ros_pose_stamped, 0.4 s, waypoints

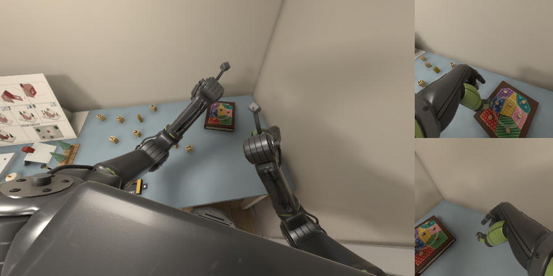R 455 -72 162, 52 33 -79, 52 -85 -1, 12, tips 15 28 124, 15 66 126, 6 44 75, -10 40 66, -21 40 59. L 604 171 150, 46 -19 -87, -37 -93 0, 27, tips 15 -18 124, 15 -76 126, 6 -43 74, -10 -42 64, -22 -39 59. Base. Camera 91 21 608, 53 16 -83, 28 -96 0
right_pose: {position: {x: 0.4551, y: -0.0716, z: 0.1621}, orientation: {x: -0.911, y: -0.253, z: -0.311, w: 0.092}}
right_gripper: {position: 0.0119}
right_thumb: {thumb_x: 0.0152, thumb_y: 0.0278, thumb_z: 0.1244}
right_index: {index_x: 0.0151, index_y: 0.0656, index_z: 0.1259}
right_middle: {middle_x: 0.0062, middle_y: 0.0438, middle_z: 0.0745}
right_ring: {ring_x: -0.0097, ring_y: 0.0400, ring_z: 0.0661}
right_little: {little_x: -0.0211, little_y: 0.0395, little_z: 0.0590}
left_pose: {position: {x: 0.6036, y: 0.1712, z: 0.1503}, orientation: {x: 0.948, y: -0.184, z: 0.253, w: 0.051}}
left_gripper: {position: 0.0265}
left_thumb: {thumb_x: 0.0149, thumb_y: -0.0182, thumb_z: 0.1244}
left_index: {index_x: 0.0150, index_y: -0.0760, index_z: 0.1257}
left_middle: {middle_x: 0.0059, middle_y: -0.0434, middle_z: 0.0739}
left_ring: {ring_x: -0.0098, ring_y: -0.0417, ring_z: 0.0636}
left_little: {little_x: -0.0216, little_y: -0.0388, little_z: 0.0588}
base: {forward: 0.0000, left: 0.0000, turn_left: 0.000}

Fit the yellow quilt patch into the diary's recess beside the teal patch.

right_pose: {position: {x: 0.4555, y: -0.0719, z: 0.1621}, orientation: {x: -0.911, y: -0.253, z: -0.311, w: 0.092}}
right_gripper: {position: 0.0118}
right_thumb: {thumb_x: 0.0147, thumb_y: 0.0275, thumb_z: 0.1244}
right_index: {index_x: 0.0150, index_y: 0.0654, index_z: 0.1258}
right_middle: {middle_x: 0.0061, middle_y: 0.0439, middle_z: 0.0747}
right_ring: {ring_x: -0.0098, ring_y: 0.0399, ring_z: 0.0661}
right_little: {little_x: -0.0209, little_y: 0.0396, little_z: 0.0591}
left_pose: {position: {x: 0.6022, y: 0.1729, z: 0.1510}, orientation: {x: 0.949, y: -0.183, z: 0.252, w: 0.050}}
left_gripper: {position: 0.0262}
left_thumb: {thumb_x: 0.0156, thumb_y: -0.0178, thumb_z: 0.1243}
left_index: {index_x: 0.0150, index_y: -0.0762, index_z: 0.1257}
left_middle: {middle_x: 0.0057, middle_y: -0.0432, middle_z: 0.0738}
left_ring: {ring_x: -0.0098, ring_y: -0.0406, ring_z: 0.0652}
left_little: {little_x: -0.0215, little_y: -0.0389, little_z: 0.0592}
